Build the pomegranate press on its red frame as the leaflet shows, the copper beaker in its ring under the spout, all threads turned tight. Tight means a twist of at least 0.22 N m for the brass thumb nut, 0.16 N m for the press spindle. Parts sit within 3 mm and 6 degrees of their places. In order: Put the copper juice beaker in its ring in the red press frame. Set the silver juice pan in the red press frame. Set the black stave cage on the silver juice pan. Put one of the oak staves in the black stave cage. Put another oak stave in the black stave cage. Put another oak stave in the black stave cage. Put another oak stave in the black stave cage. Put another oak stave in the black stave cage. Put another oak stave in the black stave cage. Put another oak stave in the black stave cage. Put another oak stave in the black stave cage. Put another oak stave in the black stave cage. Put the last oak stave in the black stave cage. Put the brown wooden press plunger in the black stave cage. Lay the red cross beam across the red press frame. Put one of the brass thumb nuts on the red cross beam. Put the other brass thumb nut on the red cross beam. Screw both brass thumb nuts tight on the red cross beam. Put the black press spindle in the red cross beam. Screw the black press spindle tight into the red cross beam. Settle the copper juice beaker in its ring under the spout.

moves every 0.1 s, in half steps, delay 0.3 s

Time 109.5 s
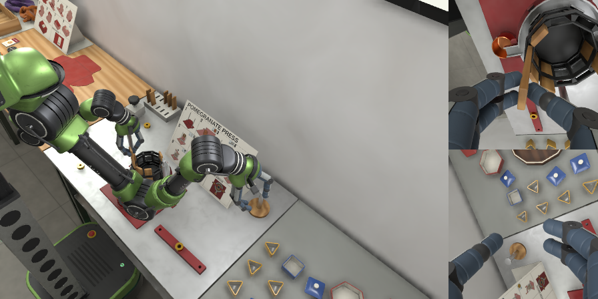C549 R537708386536592488414528457042t500470645i512529647m488529646e454733398 L428762470500598480588509546003t500511644i512491646m488491646e338749482

L497516499
L496512501t500487494m500512494
hold
hold
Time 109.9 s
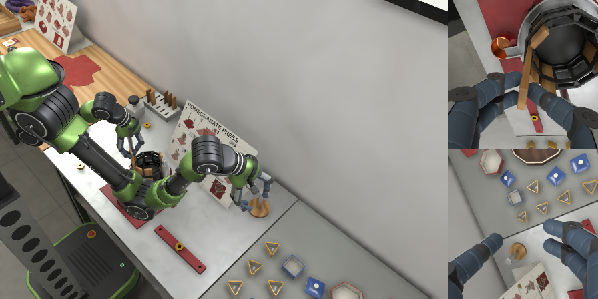C549 R537708386536592488414528457042t500470645i512529647m488529646e454733398 L428765470500598479588509546003t500511644i512491646m488491646e337750482

hold
L497498499
hold
L497508499
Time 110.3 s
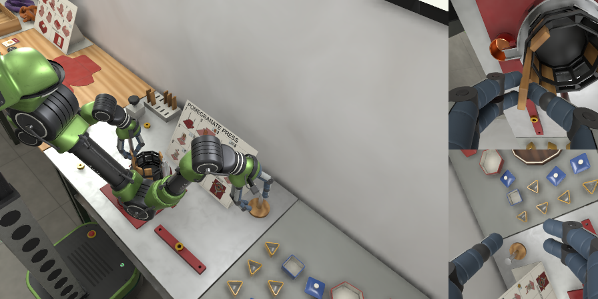C549 R537708386536592488414528457042t500470645i512529647m488529646e454733398 L428766470500598479588509546002t500511644i512491646m488491646e336750482

L497528499
L497548499
L497558499
L497558499
L497554499
L497546499
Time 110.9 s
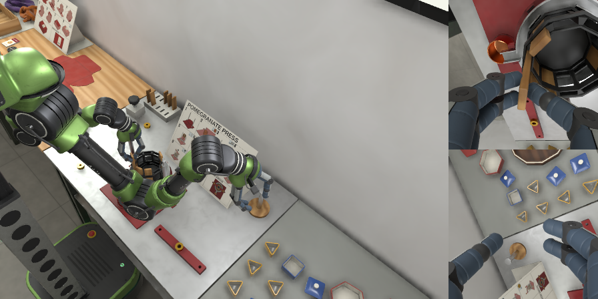C549 R537708386536592488414528457042t500470645i512529647m488529646e454733398 L428771470500598479588510546002t500511644i512491646m488491646e334750482

L498536501
L498526501t500493498i500506498m500506498
Lt500501500i500501500m500501500
L497504499t500502500i500499500m500499500
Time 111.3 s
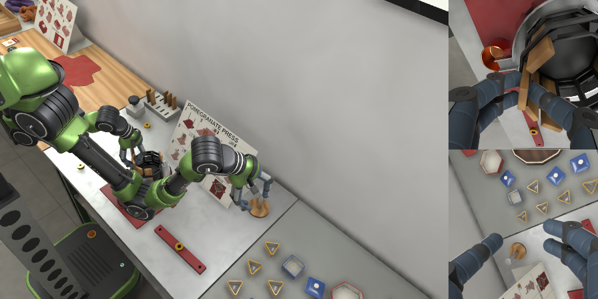C549 R537708386536592488414528457042t500470645i512529647m488529646e454733398 L428780470500598479588510546002t500511644i512491646m488491646e331751483

Lt500503500i500497500m500497500
L496488501
L497464499
L501438509501490502500i500497500m500498500
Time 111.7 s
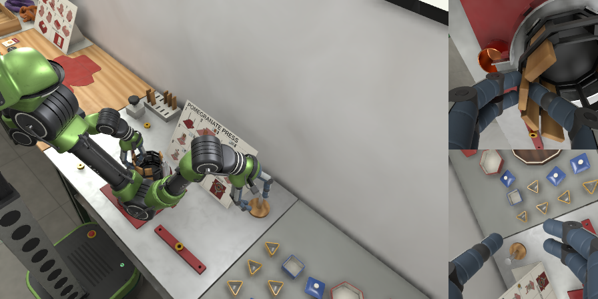C549 R537708386537592488414528457042t500470645i512529647m488529646e454733398 L428782470500598479588509546006t500513645i512490647m488490646e330751483

L507418527501470504500t500501500m500498500
L516420559500448507500t500502500i500497500m500497500
L527432596501432509500
L533454625502426511500t500502501
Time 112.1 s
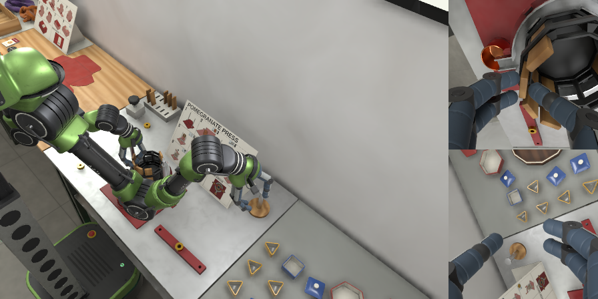C549 R537708386536592488414528457042t500470645i512529647m488529646e454733398 L429777471501598480587510548010t500514645i512487647m488487646e331751483

L531472644503426508500
L522486652503432508500
L513496653503438505500
L504502655504444502500
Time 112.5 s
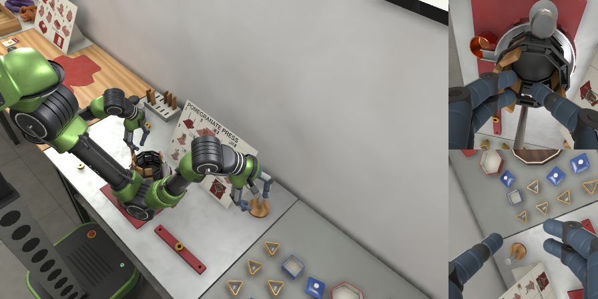C549 R537708385537592488414528457042t500470645i512529647m488529646e454733398 L433766487503598480563513577014t500516645i512485647m488485646e342748484

L500508655504446499500
L496512656504448499500
L493516655504450499500
L489518653504452499500
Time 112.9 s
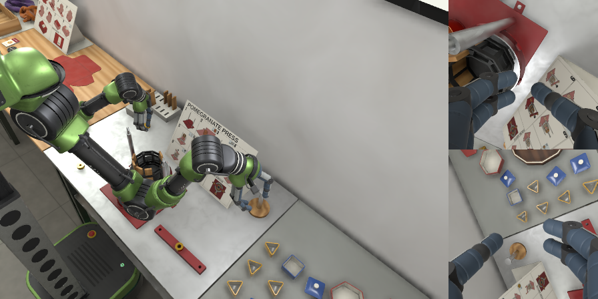C549 R537708386537592488414528457042t500470645i512529647m488529646e454733398 L436766512507598483531514594015t500517646i512485647m488485646e349746490

L486520653504454499500
L484522654506454498500
L483524652506452498500
L481526652506452498500
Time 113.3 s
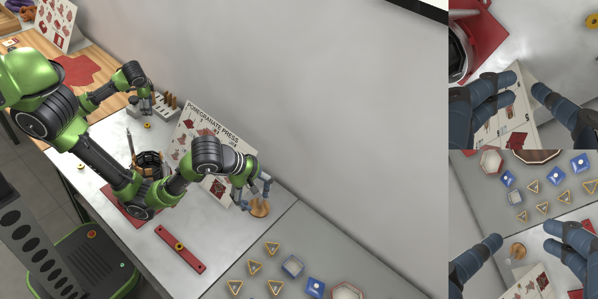C549 R537708386536592488414528457042t500470645i512529647m488529646e454733398 L435768538511599487503512599015t500517646i512485647m488485646e353743498

L481528652506450498500
L478530648505450497500
L478532644505450497500
L478536634505452497500
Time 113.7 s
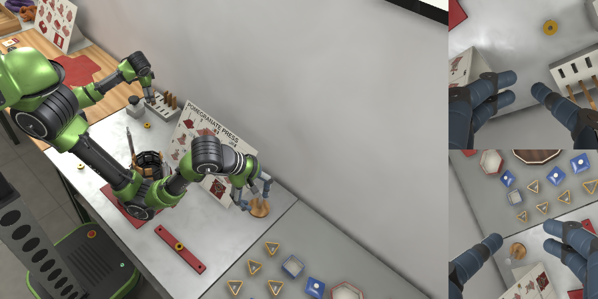C549 R537708386537592488414528457042t500470645i512529647m488529646e454733398 L433773564515599493476510597015t500517646i512485647m488485646e356740507

L479540621506452498500
L482544605506452498500
L485550583505452497500
L488552560505460497500
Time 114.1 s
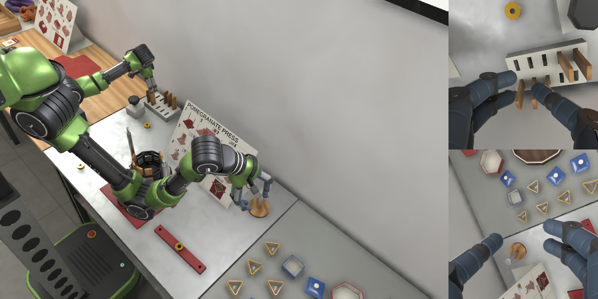C549 R537708386537592488414528457042t500470645i512529647m488529646e454733398 L430779588517599500450509586015t500517646i512485647m488485646e360733519

L491554536503472498500
L494544516502484499500
L496528505
hold
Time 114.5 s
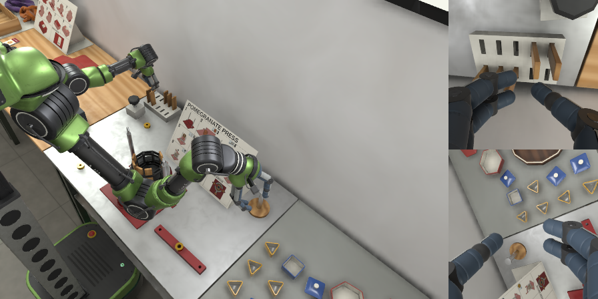C549 R537708386537592488414528457042t500470645i512529647m488529646e454733397 L428787602517598507430508571015t500517646i512485647m488485646e365725528

hold
hold
hold
L489502502
